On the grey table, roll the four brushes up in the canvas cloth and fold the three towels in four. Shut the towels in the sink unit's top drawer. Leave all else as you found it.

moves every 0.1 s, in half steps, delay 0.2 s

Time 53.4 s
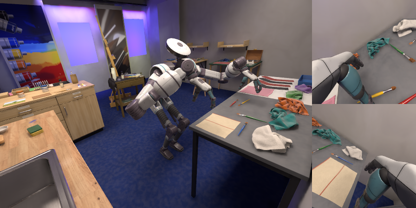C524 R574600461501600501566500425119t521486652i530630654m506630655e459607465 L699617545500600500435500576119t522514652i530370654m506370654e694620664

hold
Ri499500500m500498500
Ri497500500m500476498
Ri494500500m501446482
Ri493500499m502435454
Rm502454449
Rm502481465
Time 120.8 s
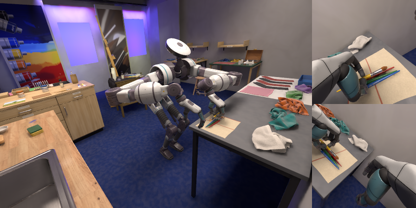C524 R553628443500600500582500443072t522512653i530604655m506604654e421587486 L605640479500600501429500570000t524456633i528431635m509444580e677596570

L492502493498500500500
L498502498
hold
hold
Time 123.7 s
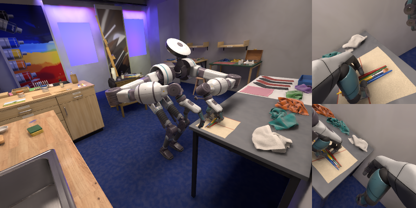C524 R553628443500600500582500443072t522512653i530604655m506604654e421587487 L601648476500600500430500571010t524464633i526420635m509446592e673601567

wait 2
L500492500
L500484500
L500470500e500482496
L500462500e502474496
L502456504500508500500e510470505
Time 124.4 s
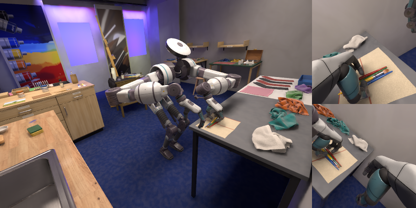C524 R553628443500600500582500443072t522512653i530604655m506604654e421587487 L601646476500600500430500571010t524464633i526420635m509446593e673601567

L505456510500514500500
L512460523500518500500
L518466533500522500500
L521474546500522500500
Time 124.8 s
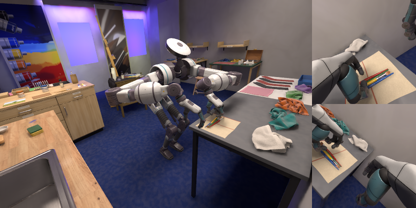C524 R553628443500600500582500443072t522512653i530604655m506604654e421587487 L602637477500600500435500576010t524464633i526420635m509446593e674595568

L524480552500520500500e542488559
L525488548500516502500e538490557
L521492542502514502500
L514498531502510500500
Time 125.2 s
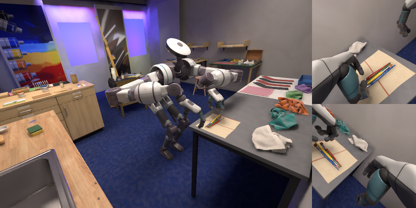C524 R553628443500600500582500443072t522512653i530604655m506604654e421587487 L607631488500600499448501585010t524464633i526420635m509446593e684592581

L511498519502506500500
L505500508
L502500502
L498500500500500500500
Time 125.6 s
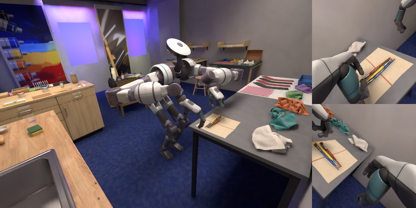C524 R553628443500600500582500443072t522512653i530604655m506604654e421587487 L609631493500600500452500588010t524464633i526420635m509446593e687592586

hold
L500500500
Lt500504505i499494507m500500505
Lt500516516i499479517m499496525
Lt499533520i500462518m497469550
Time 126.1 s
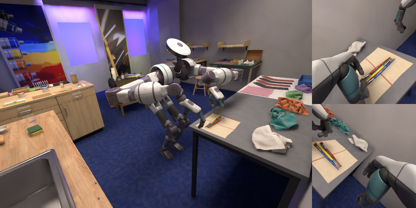C524 R553628443500600500582500443072t522512653i530604655m506604654e421587487 L609631493500600500452500588012t524465634i525419638m509446594e688592586

Lt501542512i503464509m497441551
Lt499532503i506475500m499433531
Lt498516498m500462511
Lt497505498m500479500
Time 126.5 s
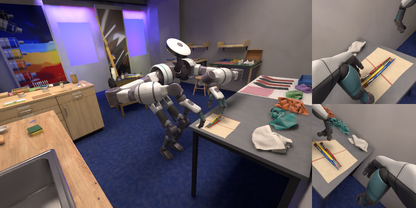C524 R553628443500600500582500443072t522512653i530604655m506604654e421587487 L609631493500600500452500588093t524504654i527378655m505402651e688592586

Lt498502499i500499500
Rt500501500i500499500m500499500 Lt499495501i500503501m500499499
R502500502t500505500i500496500m500495500 L500500502t500491502i500507501m500507500
R504500506t500508500i500492500m500492500 L500500504t500488501i500509500m500511500
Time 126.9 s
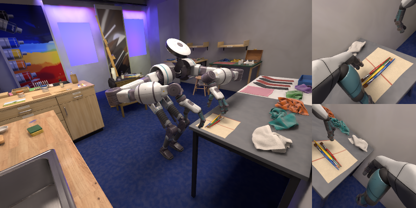C524 R553628443500600500582500443072t522512653i530604655m506604654e421587487 L609631493500600500452500588119t521513652i530371654m506371654e688592586

R509500511t500510500i500490500m500490500 L502500506t500489500i500508499m500511500
R513500515t500511500i500489500m500489500 L501502508500498500500t500489500i500505498m500510500
R517502519500502500500t500510500i500490500m500489500 L501502510t500490500i500505499m500510500
R518502523t500509500i500494500m500495500 L499502512500498500500t500489500i500508500m500511500
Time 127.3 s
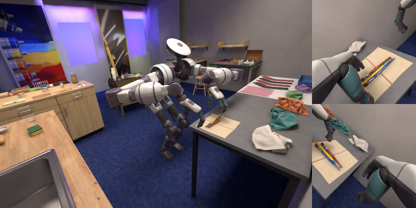C524 R554628444500600500582500443053t522521653i530595655m506594654e421588486 L609631494500600500452500588095t522499653i530383655m506384654e688592587

R518502525500502500500t500502500i500494500m500496500 L499502512500498500500t500489500i500510500m500511500
R518502525500502500500t500503500m500497500 L501502512500498500500t500490500i500510500m500511500
R520504526500504500500t500504499i500495499 L501502514500498500500t500490500i500510500m500510500
R518504523t499500500i500499500m500499500 L501504514500496500500t500491500i500510500m500510500
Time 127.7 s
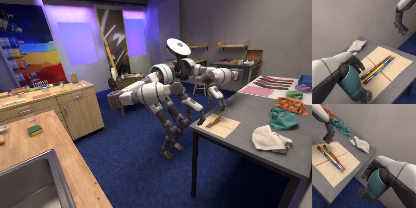C524 R558629449500600500582500442035t522530653i530585655m506586654e424593484 L609631496500600500451500587069t522485653i530393654m506398654e688592588

R518504525500502500500t500501500i500499500 L501506512t500492500i500511500m500511500
R518504525500502500500i500501500 L501504510500498500500t500492500i500511500m500510500
R520506526t500501500 L501504512500498500500t500492500i500511500m500505500
R518506523500502500500 L501506512500496500500t500497500i500504500m500503500
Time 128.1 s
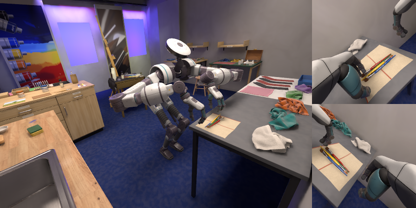C524 R562630455500600500580500440031t522532653i529583655m506584654e429599481 L609632499500600500449500586042t522473653i530409654m506413655e689593589

R518506523502504500500 L501510510t500497500i500504500
R518506523 L499510508502496500500t500496499m500503500
R518508525500502500500 L499510508t500499500i500501500m500501500
R518508525500502500500 L500512506i500501500e502498504
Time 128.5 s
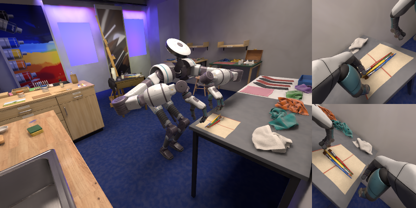C524 R566631459500600500579500439031t522532653i530583654m506584654e432603480 L610633501500600500447500585033t522469653i530415654m506416655e689594590

R516508525500504500500 L502512504t500501500m500499500
R516510525 L502512504
R516512523500502500500 L500514504
R517514521500502500500 L500514502
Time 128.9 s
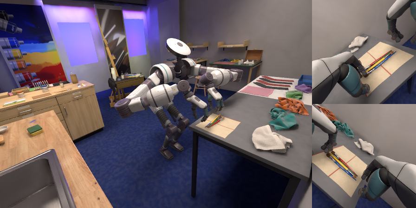C524 R570632465500600500578500437031t522532653i530583654m506584654e437608478 L610636502500600500446500584031t521468653i530416654m506416655e689594591

R515518521500504500500 L500512500
R513522519 L500512502
R511522517500502500500 L500514502
R511524515500502500500 L500514502
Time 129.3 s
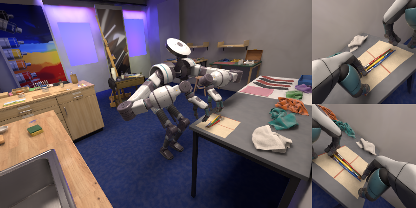C524 R573636470500600500576500435031t522532653i530583654m506584654e442614477 L610639503500600500446499584031t521468653i530416654m506416655e690597592

R509524515 L500512500
R507520513500502500500 L500510500
R505514508 L500508500
R504510506
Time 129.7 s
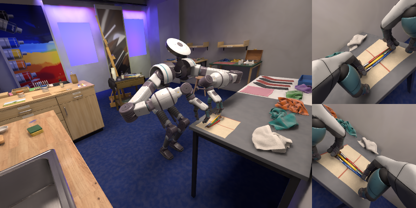C524 R575641472500600500575500434031t522532653i530583654m506584654e444618477 L610641503500600500446499584031t521468653i530416654m506416655e689598592

L500502500
hold
hold
hold
R502502500 L500502500498500500500
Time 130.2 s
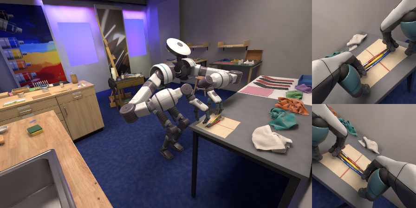C524 R576642473500600500575500434031t522532653i530583654m506584654e444619477 L610642503500600500446500584031t521468653i530416654m506416655e689599592

R502504500 L500504500
R500510500498500498500 L500508500498500498500
R498512500 L500510500
R498516502498500498500 L500514500496500498500
R500516502496500498500 L500516500496500498500
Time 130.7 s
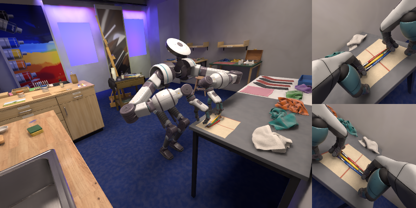C524 R576643473501600499575499434031t522532653i530583654m506584654e444619477 L610643503500600499446501584031t521468653i530416654m506416655e689599592

R500516500496500498500 L500516500496500496500
R500514500498500498500 L500512500e500500498
R500512500498500498500e490494503 L500510500498500498500e500498498
R500506500498500498500 L500506500
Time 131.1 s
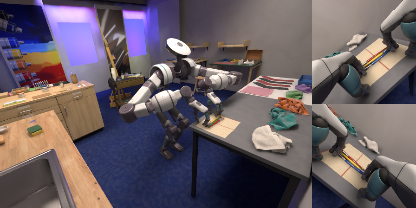C524 R576646473502600497575496434031t522532653i530583654m506584654e442620478 L610646503502600497446504584031t521468653i530417654m506416655e689602593

R500506500
R500506498
Lt500500501
hold
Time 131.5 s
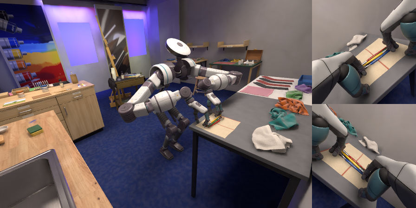C524 R576647474503600496575495434030t521533653i530583654m506584654e441619479 L610647503503600496446505584031t521468653i530417654m506416655e689601593

Rt500501500i500499500m500499500 Li500501500m500502500
Rt500504500i500496500m500495500 Lt500496500i500504500m500505500
Ri500496500 Lt500495500i500504500m500505500
Rt500504500i500496500m500495500 Lt500494500i500505500m500505500
Rt500505500i500496500m500495500 Lt500494500i500505500m500505500
